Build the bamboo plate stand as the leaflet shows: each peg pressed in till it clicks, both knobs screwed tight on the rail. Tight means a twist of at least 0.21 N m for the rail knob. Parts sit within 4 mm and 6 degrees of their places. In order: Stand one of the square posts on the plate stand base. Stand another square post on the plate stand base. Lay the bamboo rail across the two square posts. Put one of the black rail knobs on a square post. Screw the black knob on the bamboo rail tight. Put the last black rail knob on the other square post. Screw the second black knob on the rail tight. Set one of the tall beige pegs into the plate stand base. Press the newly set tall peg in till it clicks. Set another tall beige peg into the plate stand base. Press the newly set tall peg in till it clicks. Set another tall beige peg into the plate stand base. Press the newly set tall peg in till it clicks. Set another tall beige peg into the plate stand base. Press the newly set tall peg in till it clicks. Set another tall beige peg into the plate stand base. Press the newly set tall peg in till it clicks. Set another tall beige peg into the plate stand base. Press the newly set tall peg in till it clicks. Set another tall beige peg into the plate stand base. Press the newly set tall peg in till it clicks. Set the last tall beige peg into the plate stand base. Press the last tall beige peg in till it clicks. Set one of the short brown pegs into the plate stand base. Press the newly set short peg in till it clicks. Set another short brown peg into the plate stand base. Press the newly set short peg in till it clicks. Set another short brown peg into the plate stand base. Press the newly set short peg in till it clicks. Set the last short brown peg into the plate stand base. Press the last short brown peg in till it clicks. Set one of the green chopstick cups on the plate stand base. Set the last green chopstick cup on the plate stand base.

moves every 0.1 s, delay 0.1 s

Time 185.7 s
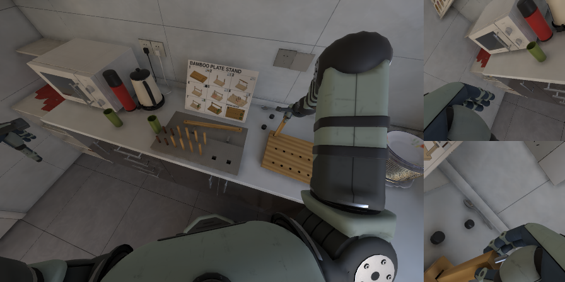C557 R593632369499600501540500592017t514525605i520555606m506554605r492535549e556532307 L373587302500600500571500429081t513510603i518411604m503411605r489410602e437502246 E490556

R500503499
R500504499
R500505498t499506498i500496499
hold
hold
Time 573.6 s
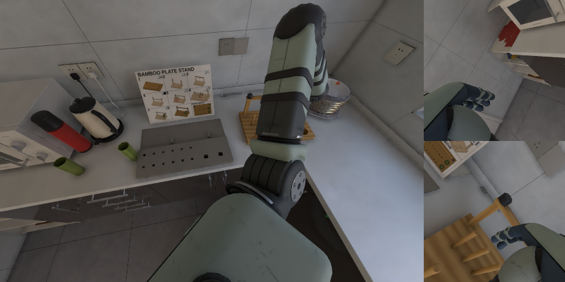C557 R567631375501600500479500598076t512495605i520583605m505583605r492534555e542530334 L357588208500600500599500488081t513510603i518411604m503411605r489410602e439506220 E452556

R446496493500488501500
R448496493500488500500
R448497492500488500500
R447498492500488500500
R448499492500488500500
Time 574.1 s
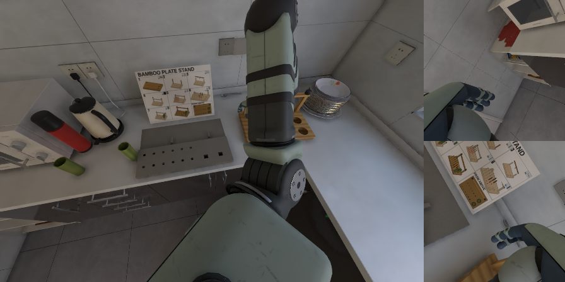C557 R538629372500600501457500590076t512495605i520583605m505584605r492534555e525525330 L357588208500600500599500488081t513510603i518411604m503411605r489410602e439506220 E452556

R446499492499487501500
R448499492499488501500
R448499492500488500500
R447500491500488500500
R447500492500488500500
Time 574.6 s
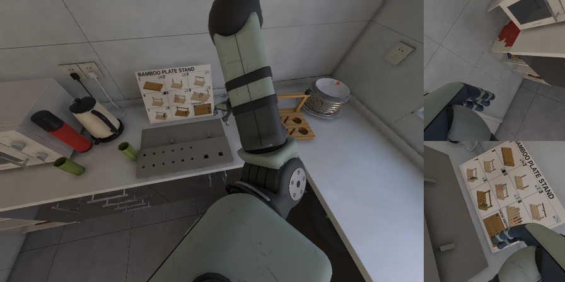C557 R509629368500600500438500578076t512495605i520583605m505584605r492534555e508523324 L357588208500600500599500488081t513510603i518411604m503411605r489410602e440506220 E452556

R447500491500488501500
R449501491500488501500
R448502491500488500500
R449502491500489500500
R448501489500489501500
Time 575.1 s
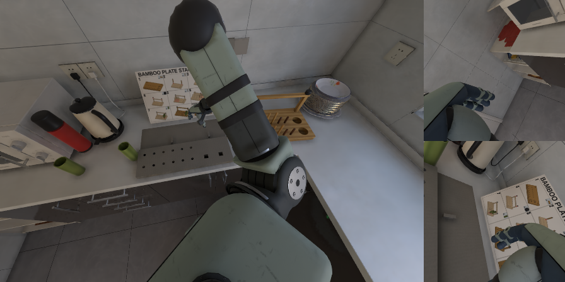C557 R479629364501600500421501562076t512495605i520583605m505584605r492534555e493525316 L357588208500600500599500488081t513510603i518411604m503411605r489410602e440506220 E452556

R448502489500488501500
R448503489501488500500
R449503488501489500500
R449503487500489501500
R449503486500489501500e489512498
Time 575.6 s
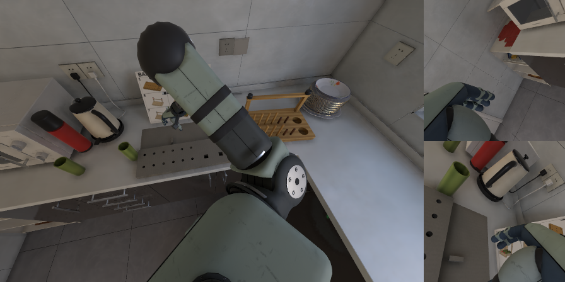C557 R451631359501600500410500544076t512495605i520583605m505584605r492534555e482530309 L357588208500600500599500488081t513510603i518411604m503411605r489410602e440506220 E452556

R450504486500489500500e490513500
R450504486500490500500e488517500
R450505485500490501500e491518504
R450506484500489501500e491521506
R451506484500490501500
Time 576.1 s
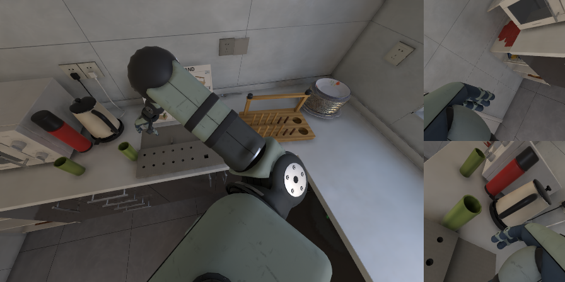C557 R422634351500600500403500524076t512495605i520583605m505584605r492534555e476538308 L357588208500600500599500488081t513510603i518411604m503411605r489410602e440506220 E452556

R453507483500490500500
R457509483500491500500
R463509485500492501500
R474510490500494501500
R485509495501497501500
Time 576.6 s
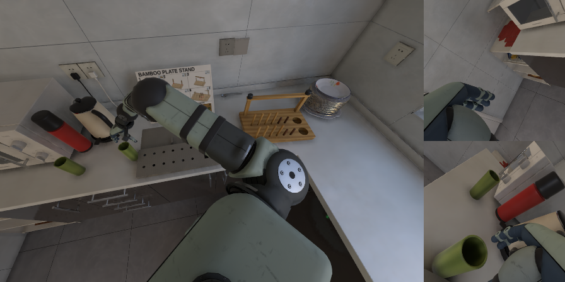C557 R397638342501600500400501506076t512495605i520583605m505584605r492534555e470553309 L357588208500600500599500488081t513510603i518411604m503411605r489410602e440506220 E452556

R494505497
hold
hold
hold
hold
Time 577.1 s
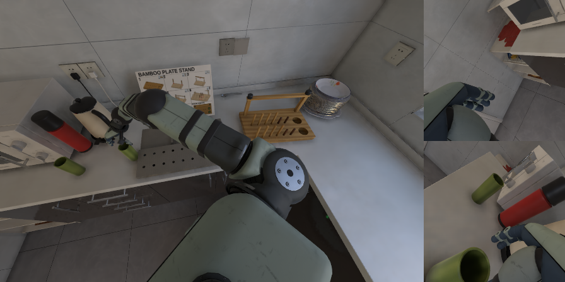C557 R393641341500600501400500504076t512495605i520583605m505584605r492534555e469558310 L357588208500600500599500488081t513510603i518411604m503411605r489410602e440506220 E452556

hold
R503499500
hold
hold
R502499500
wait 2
R500505498499499500500
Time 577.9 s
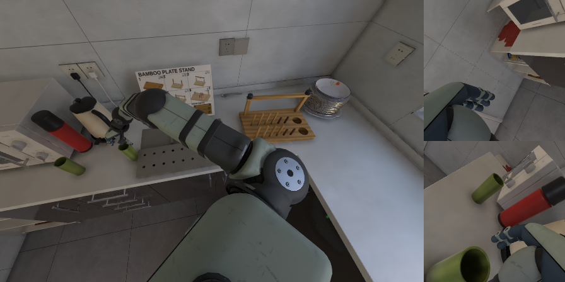C557 R393641341500600501400500504076t512495605i520583605m505584605r492534555e469558310 L357588208500600500599500488081t513510603i518411604m503411605r489410602e440506220 E452556

R500511497i500498500m500498500
R501514498t500504500i500495500m500495500
R501513499
R502511499i500498500
R502508499t500499500i500499500
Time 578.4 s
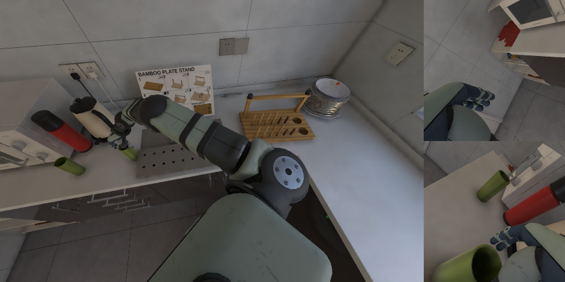C557 R393648340500600500400500503067t512499605i520578605m505579605r492534555e469563311 L357588208500600500599500488081t513510603i518411604m503411605r489410602e440506220 E452556

Rt500505501i500496500m500496500r500500499
R501501500t500501500i499500500m501500500r500500501
R501499500t500503500i500499500m500498500r500501500
Rt500496499i500499500r500500501
Rt500500499i500496500m500495500
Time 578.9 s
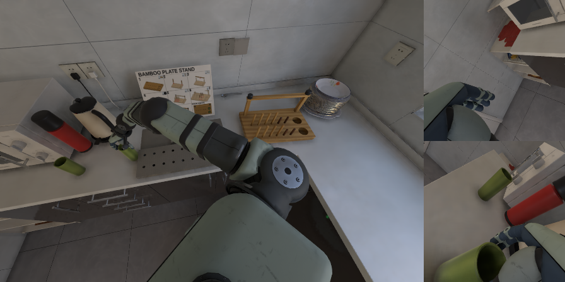C557 R392649340500600500400500503063t512501605i520577605m505577605r492534555e468565311 L357588208500600500599500488081t513510603i518411604m503411605r489410602e440506220 E452556

Rt500502499i500496500m500495500
Ri500496500m500495500
Rt500505500i500496500m500495500
Rt500506500i500495500m500495500
Rt500506500i500495500m500495500
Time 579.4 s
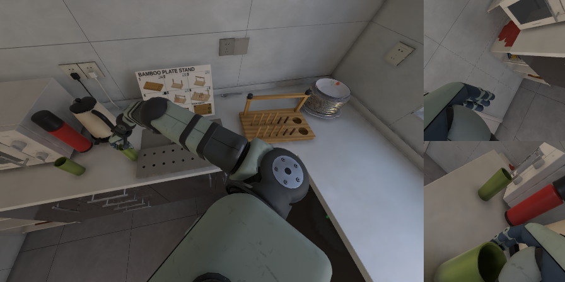C557 R392649340500600500400500503054t512504604i520571605m505570605r492534556e468565311 L357588208500600500599500488081t513510603i518411604m503411605r489410602e440506220 E452556

Rt500505500i500495500m500495500
Rt500502500i500499500m500499500
Rt500509500i500497500m500497499r500500498
Rt501516499i499494499m500494498
Rt501520498i499492499m500492498r500500497
Rt501518498
Rt501519498i499491499m500491498r500500498
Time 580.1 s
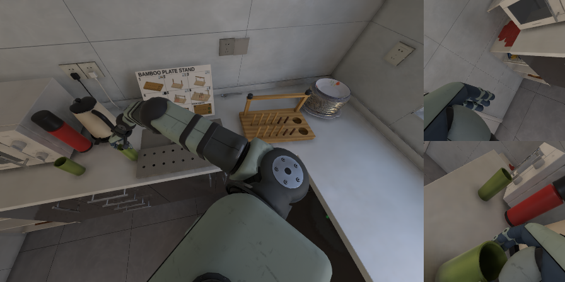C557 R392649340500600500400500503048t513507604i520568605m505568605r492534554e468565311 L357588208500600500599500488081t513510603i518411604m503411605r489410602e440506220 E452556

R502496500r500500498
R502490500r500500498
R502485500
R501483499r500500498
R501483499
